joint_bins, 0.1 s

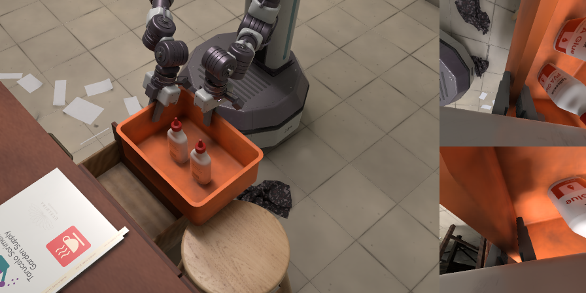R joints 44 -16 -53 52 -30 -74 84, 575 155 516, 40 1 -92, 0 100 1, 16. L joints 12 -8 27 107 -30 -108 -89, 460 282 520, 15 1 -99, 99 0 15, 12. Torso joints 489. Camera 1093 950 1636, -43 -42 -80, -73 68 4

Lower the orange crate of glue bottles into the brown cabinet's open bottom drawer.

128 128 128 128 128 128 128 0 128 128 128 128 128 128 128 0 128
